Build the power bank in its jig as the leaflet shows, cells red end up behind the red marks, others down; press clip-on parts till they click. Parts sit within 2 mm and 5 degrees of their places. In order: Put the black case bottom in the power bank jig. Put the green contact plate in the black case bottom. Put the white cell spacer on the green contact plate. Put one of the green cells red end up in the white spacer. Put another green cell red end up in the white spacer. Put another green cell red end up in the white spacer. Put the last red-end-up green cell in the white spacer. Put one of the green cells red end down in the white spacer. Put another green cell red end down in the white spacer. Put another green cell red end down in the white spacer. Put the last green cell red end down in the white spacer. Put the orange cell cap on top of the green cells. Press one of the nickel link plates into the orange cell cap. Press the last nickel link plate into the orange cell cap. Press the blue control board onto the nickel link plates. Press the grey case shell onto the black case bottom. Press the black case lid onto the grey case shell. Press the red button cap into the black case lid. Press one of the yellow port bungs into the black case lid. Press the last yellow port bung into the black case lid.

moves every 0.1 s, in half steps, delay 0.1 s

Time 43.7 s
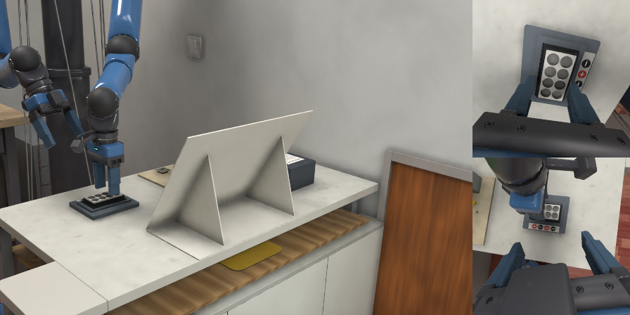C518 R395599578548584475454500411094e322566657 L427626572500600503423498564035e421550649

L606454546508456503500
L610456552510454503500
L610458554510454503500
L609458556508454503500
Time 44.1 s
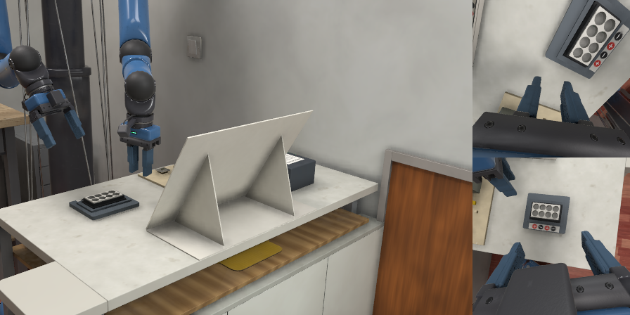C518 R395599578548584475454500411094e322566657 L448617581496600507408494539034e431553655

L609462558506454501500
L609468560504454500500
L611478562502454500500
L611488564502454500500
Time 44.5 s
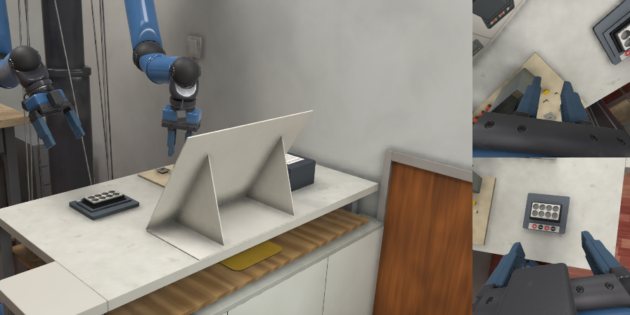C518 R395599578548584475454500411094e322566657 L476609596491599508400491499034e441554661

L608502568502456500500
L606514572502456498500
L600524575502454498500
L593534579500454498500
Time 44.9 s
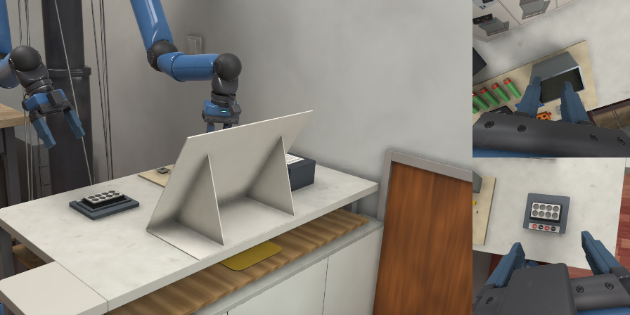C518 R395599578548584475454500411094e322566657 L497611610489599506405491469034e450553667

L585542582500456498500
L577548583502456496500
L562550572502462496500
L543548556500472498500
